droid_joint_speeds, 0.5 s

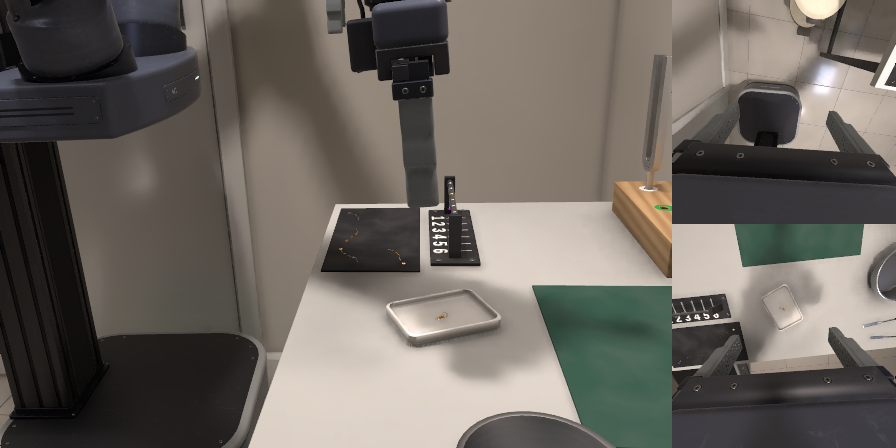R joints 37 53 -6 43 -11 66 -34, 525 -622 129, 7 -6 -100, -8 -100 5, 110. L joints -40 49 -1 84 -17 60 49, 439 -82 204, 0 0 -100, 0 -100 0, 110. Torso joints 518. Camera 489 -1102 269, -6 93 -35, 100 5 -5

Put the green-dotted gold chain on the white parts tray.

done
